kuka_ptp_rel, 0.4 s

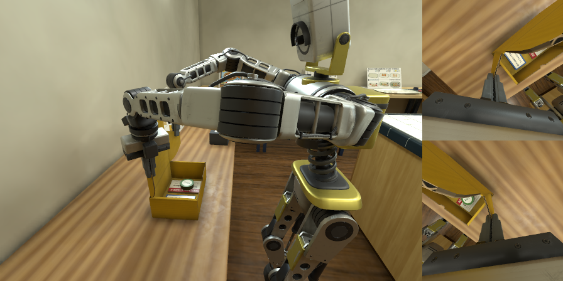R joints 114 22 -122 77 -61 68 -8, 534 -110 201, 6 11 -99, 79 -61 -2, 2. L joints 107 37 -109 80 -72 77 -13, 535 195 202, 6 -11 -99, -79 -61 2, 2. Torso joints 466. Base. Camera 318 681 517, 8 -91 -40, -100 -8 -1

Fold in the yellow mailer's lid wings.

R: PTP_REL {A1 4.30, A2 -4.21, A3 -4.32, A4 4.91, A5 0.09, A6 -3.83, A7 35.10}
R: GRIP(0.0)
L: PTP_REL {A1 3.32, A2 -1.61, A3 -3.20, A4 6.78, A5 -2.58, A6 -2.46, A7 36.59}
L: GRIP(0.0)
